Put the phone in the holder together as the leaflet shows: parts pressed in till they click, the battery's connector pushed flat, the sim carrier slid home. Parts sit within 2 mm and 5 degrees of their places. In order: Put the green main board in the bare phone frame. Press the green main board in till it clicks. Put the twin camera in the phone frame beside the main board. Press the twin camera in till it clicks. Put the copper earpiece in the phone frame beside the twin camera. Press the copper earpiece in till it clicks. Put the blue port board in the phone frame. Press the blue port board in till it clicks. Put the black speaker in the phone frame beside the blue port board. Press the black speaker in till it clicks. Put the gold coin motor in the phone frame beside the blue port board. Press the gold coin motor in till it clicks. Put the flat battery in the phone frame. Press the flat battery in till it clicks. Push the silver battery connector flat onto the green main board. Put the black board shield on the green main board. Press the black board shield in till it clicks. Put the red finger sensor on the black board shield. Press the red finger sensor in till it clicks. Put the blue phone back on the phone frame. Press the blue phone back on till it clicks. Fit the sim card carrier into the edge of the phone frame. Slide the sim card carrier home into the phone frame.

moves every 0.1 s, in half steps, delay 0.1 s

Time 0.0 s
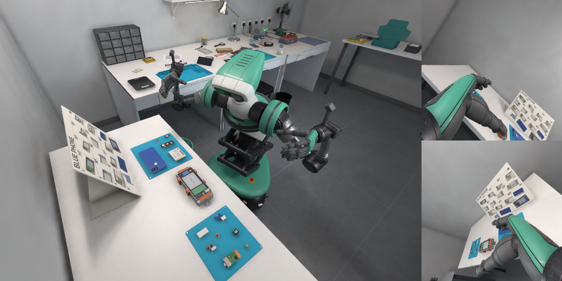C540 R455615487551507414415521451096t515488623i521606624m504606625r487607622l472604602e446686571 L566616389401512512513515598096t515512623i521394624m504394625r487393622l472396602e640691435

hold
R501496502 L501496502
R502486504e504488504 L502486504e497490499
R503474505498500501500e508476507 L504474503498500501500e495480503
R504464504e513468509 L504464504e496470506
R504462503e516462510 L504460504e497462508
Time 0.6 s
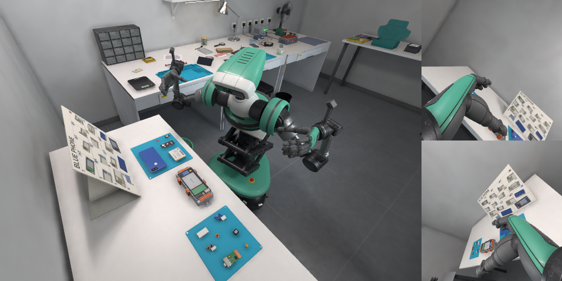C540 R456610488551506414415520451096t515488623i521606624m504606625r487607622l472604602e446683572 L566612389401511511513515598096t515512623i521394624m504394625r487393622l472396602e639689435

R501452502e515450512 L504452503e500452509
R501446502e513442516 L501446502500500500500e501446506
R501446502e513442516 L500446500e503446505
R501452502500500500500e513448513 L500450500e502448508
R500456500e515454512 L500456500e502454513
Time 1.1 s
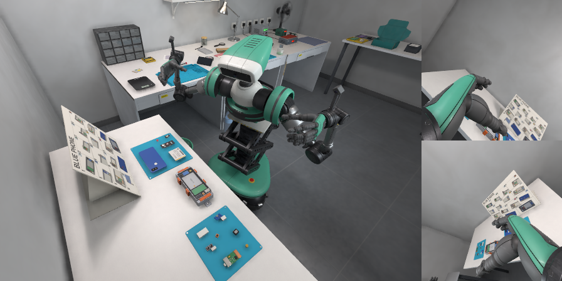C540 R456597488552506415415520450096t515488623i521606624m504606625r487607622l472604602e450669575 L567597390401511512513516598096t515512623i521394624m504394625r487393622l472396602e639676436

R500458500e515454512 L500460500e502456513
R500460500e514456511 L502462499e502458513
R500460500e514456511 L500460500e502456513
R500458500e513452512 L500458500e501454511
R500458500e513454512 L500458500e501456511
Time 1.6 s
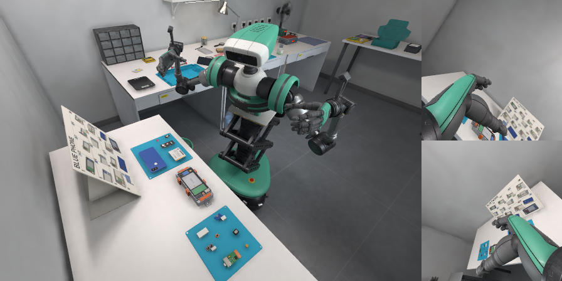C540 R456585488552506415416520450096t515488623i521606624m504606625r487607622l472604602e453657578 L567586390401511512513516598096t515512623i521394624m504394625r487393622l472396602e640663439

R500460500e513454512 L500460500e503456510
R500460500e513454512 L499460498e503456510
R500460500e511452512 L499460498e503456510
R500462500e511454512 L500462500e501458511
R499462498e510454511 L500460500e500458509
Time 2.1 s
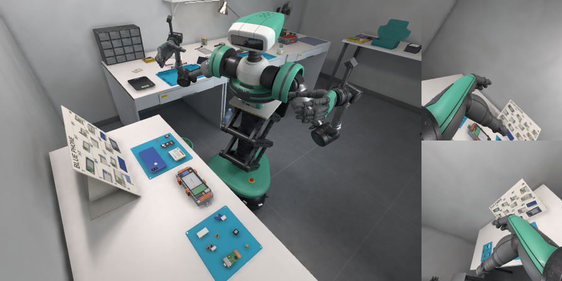C540 R456574488552506415416520450096t515488623i521606624m504606625r487607622l472604602e457644581 L567575390401511512514516598096t515512623i521394624m504394625r487393622l472396602e640651441

R499460498e510452511 L499460498e502456508
R499460498e508452512 L499460498e502456508
R498462501e508454512 L500462500e502458508
R500460500e508452512 L500460500e501458506
R499460498e508452512 L499462498e499456507
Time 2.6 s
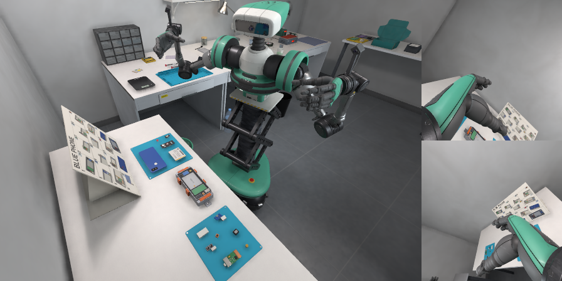C540 R456564488552506415416520450096t515488623i521606624m504606625r487607622l472604602e459631584 L567565390401511512514516598096t515512623i521394624m504394625r487393622l472396602e640639443

R499460498e506448512 L499460498e498456505
R497462499e506450512 L499460498502498499500e500456504
R497464499e506452512 L499464498e498458505
R499470498502500499500e508456512 L499470498e497464508
R499478498e510464511 L497478499e496472511
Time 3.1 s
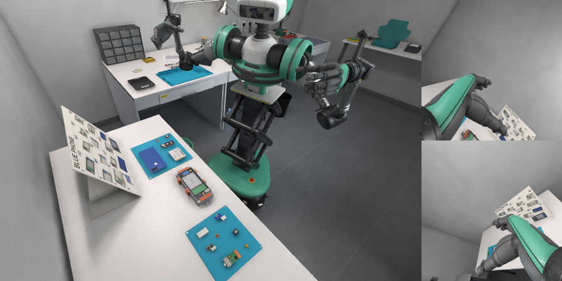C540 R455553487552506415416520450096t515488623i521606624m504606625r487607622l472604602e461618588 L566554389401511511513515598096t515512623i521394624m504394625r487393622l472396602e640627445

R499488498e507478510 L499488498e496484506
Re502490508 Le496494502
L499500498
hold
hold
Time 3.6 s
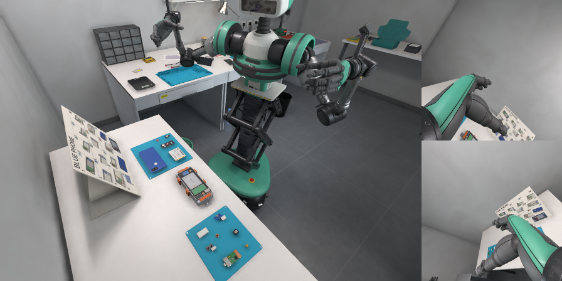C540 R455552487552507415416521451096t515488623i521606624m504606625r487607622l472604602e463613590 L566553389401511511513515598096t515512623i521394624m504394625r487393622l472396602e639624446

hold
B501501499
B505506497
B511513493
B518522488
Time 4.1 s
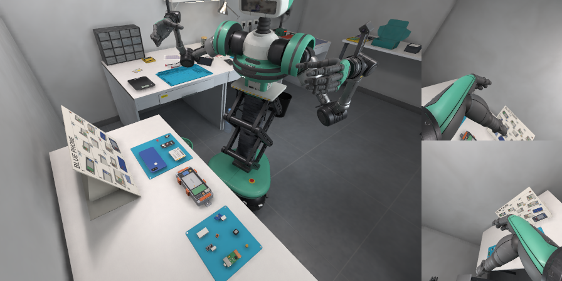C540 R455551487551506414415521451096t515488623i521606624m504606625r487607622l472604602e463613589 L565552388401511512513515598096t515512623i521394624m504394625r487393622l472396602e639624445

B525530483
B532536479
B536541476
B540546474
B542549472
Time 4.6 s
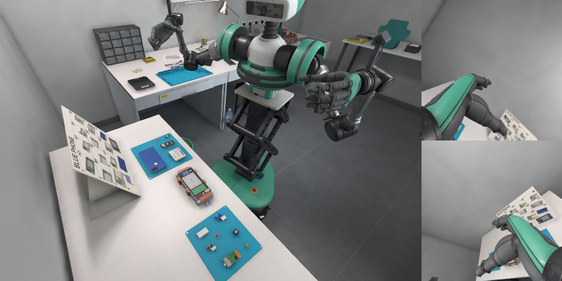C540 R456551470545506411412521457096t515488623i521606624m504606625r487607622l472604602e470613575 L558552364402511519520515597096t515512623i521394624m504394625r487393622l472396602e636624419

B544550471
B544549471
B543548472
B540545474
B536542476
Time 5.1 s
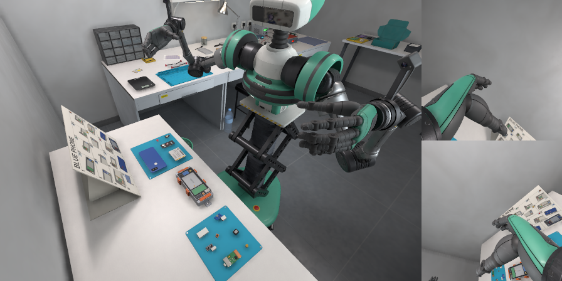C540 R454551447535507407408521467096t515488623i521606624m504606625r487607622l472604602e480613550 L545553330405511529531515594096t515512623i521394624m504394625r487393622l472396602e628624377

B531536479
R501498506 B525529483
B518522488
B511514492
B505506496
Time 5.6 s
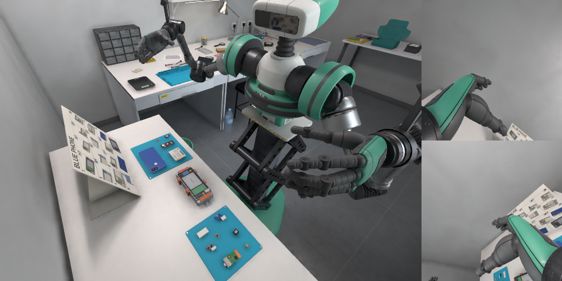C540 R452551433529507404406521473096t515488623i521606624m504606625r487607622l472604602e485613533 L535553311407511536537514592096t515512623i521394624m504394625r487393622l472396602e621624350

hold
hold
hold
hold
hold
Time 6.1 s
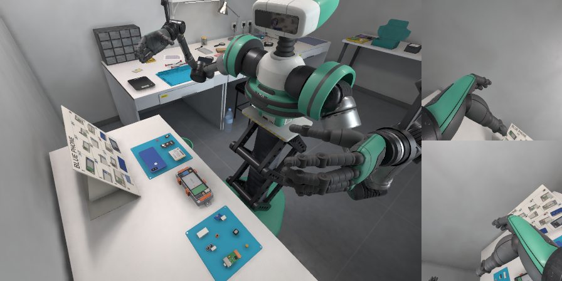C540 R452551434528506404406521473096t515488623i521606624m504606625r487607622l472604602e485613532 L534552311407511536537515592096t515512623i521394624m504394625r487393622l472396602e620624348

R499506498 L499506498
R498520501e502508513 L498520501e490522498
R498534501e500520518 L498534501e484542495
R497540499e496530513 L497540499e485548492
R500526500e496524506 L500524500e487534493
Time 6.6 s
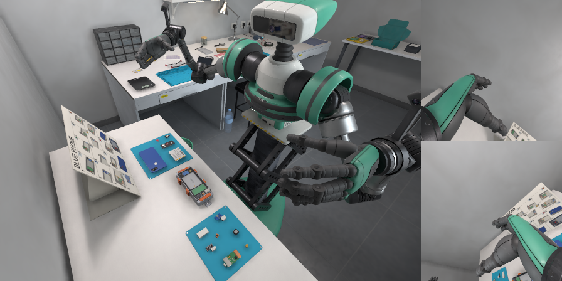C540 R452557434528506404406521474096t515488623i521606624m504606625r487607622l472604602e486616534 L534558311407511536537515592096t515512623i521394624m504394625r487393622l472396602e618629348

R504510500 L504508503e491518496
Le495504498
R504496504 L504496503
hold
hold
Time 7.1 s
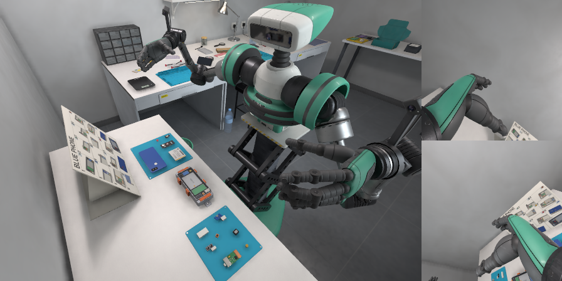C540 R452559434528506404406521474096t515488623i521606624m504606625r487607622l472604602e485619535 L534560311407511536537515592096t515512623i521394624m504394625r487393622l472396602e616633347

hold
R499500498t514509502i501506498m500502500
Rt545536498i502518491m500514497r499507498l499501499
Rt558565481i504527484m500523494r498516493l497504498
Rt539584461i504529478m500534485r496530483l493511492
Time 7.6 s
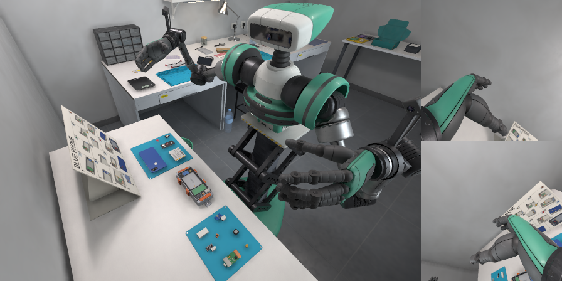C540 R452559434528506404406521473092t549510624i523617619m504616624r487611620l472604603e485619535 L534560311407511536537515592096t515512623i521394624m504394625r487393622l472396602e616633347

Rt500579454i503518484m500527484l490519483
Rt479551470m501520485r497518485l492515485
Rt481521489l495510489
Rt492503501i497492508m500498502l497506493
Rt496488509i491464524m499462521r501481514l498500500
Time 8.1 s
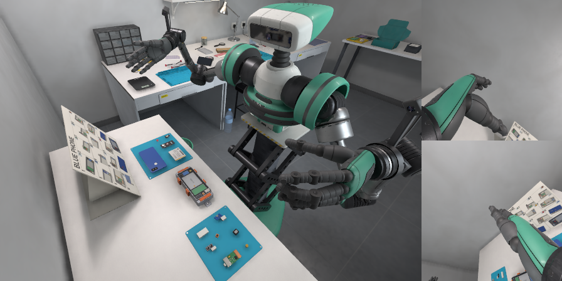C540 R452559434528506404406521473030t560601576i526640600m505652604r482643599l461622586e485619535 L534560311407511536537515592096t515512623i521394624m504394625r487393622l472396602e616633347

Rt490474512i491432527m500413510r503435520l504463520
Rt479462508i496423513m502407472r506405488l514425508
Rt469457496i499449501m502440453r506425453l517425471
Rm502480466r503467454l508458456
Rt487484495l505491471
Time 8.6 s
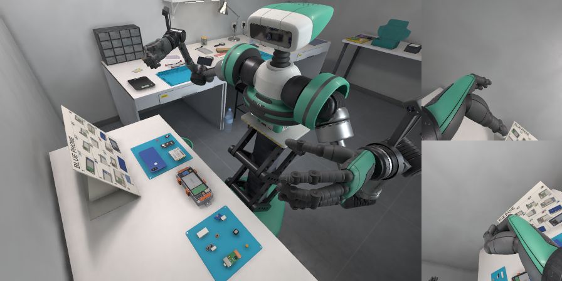C540 R452559434528506404406521473000t531556585i517555626m506546584r489541581l473540578e485619535 L534560311407511536537515592096t515512623i521394624m504394625r487393622l472396602e616633347

Rt495496498i500497499m500499494r501499493l503499494
Rt497497498i501496499m500500495r500500495l501500497
Ri501496499 Li499500500m500505500r500501500
Ri501496499m500500499 Li497500500m500529496r500518501l500505503
Ri500499500 Li496500500m501553477r501547490l503533506
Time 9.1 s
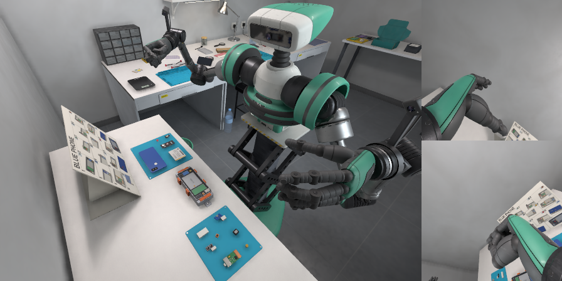C540 R452559434528506404406521473000t522545580i517548625m506544574r490540566l478539560e485619535 L534560311407511536537515592096t515512623i520394624m504405625r487399622l472397603e616633347

Li496500500m502551460r502561461l507560489
Li497500500m502528457r502542450l507555459
Lm501509473r501515460l502526455
Lm500501490l501504474
Lm500501497r500500494l500499490
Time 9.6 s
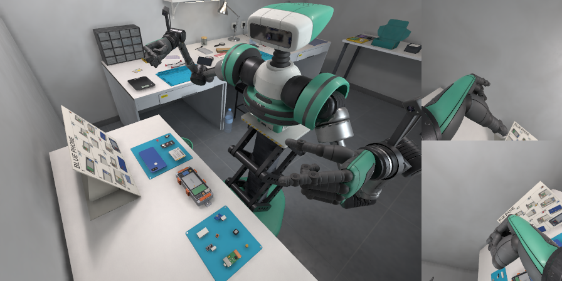C540 R452559434528506404406521473000t521545580i517548625m506544574r490540566l478539560e485619535 L534560311407511536537515592071t515512623i515396624m506456576r490460570l478462565e616633347

hold
R502500499499498498500 Lr501500499l501500498
R509498495496496493500 Ll501500499
R517496489492490488500e502496504
R527496482486486480500e504498504
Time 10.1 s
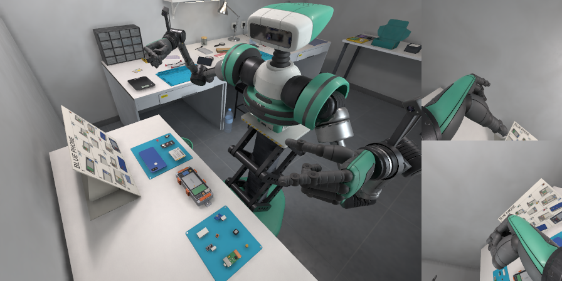C540 R454559433532502405408524469000t521545580i517548625m506544574r490540566l478539560e485619535 L534560311407511536537515592071t515512623i515396624m506457574r490460566l479461560e616633347

R532494479483480471500e504502503
R538490478478476462500e504502503
R542484477474474453500e504500504
R543482478471470443500e506502504
R537478484471468434500e506502504
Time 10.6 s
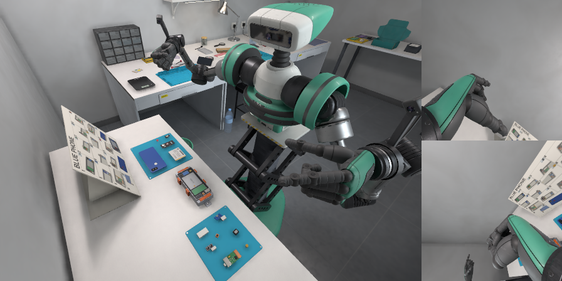C540 R464555427545472415428544447000t521545580i517548625m506544574r490540566l478539560e486619536 L534560311407511536537515592071t515512623i515396624m506457574r491460566l479461560e616633347

R526476489470468423500e506504504
R513476491469468413500e507504505
R496480493471470403500e507504505
R478490496474472395500e507504505
R457504495474472387500e507504505
